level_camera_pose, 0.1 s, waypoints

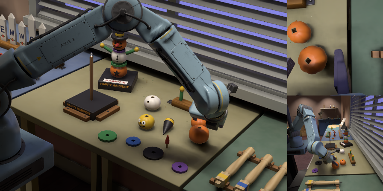R 266 735 1242, 29 76 58, 89 0 -45, 72. Camera 817, 2 46 89, 100 -5 0
R566684561529576558589500455072

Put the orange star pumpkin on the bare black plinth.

R564685562529576558589500455072
